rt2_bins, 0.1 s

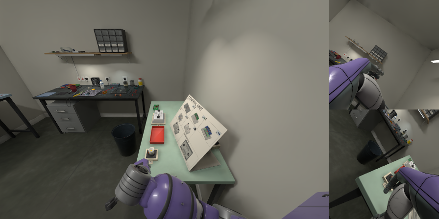R 411 -46 89, 0 -28 -96, 100 2 -1, 34, tips 15 13 124, 15 81 126, 6 43 74, -10 41 66. L 480 310 409, 36 -92 -13, -89 -31 -34, 96, tips 15 12 123, 21 -106 124, 4 -106 125, -13 -107 122. Base. Head -20 30. Camera 141 -31 585, 81 -30 -50, -34 -94 0

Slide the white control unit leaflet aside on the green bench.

0 128 128 128 128 128 128 166 128 128 128 128 128 128 128 128 128 128 128 128 128 128 128 128 128 128 0 128 128 128 128 128 128 128 128 128 128 128 128 128 128 128 128 128
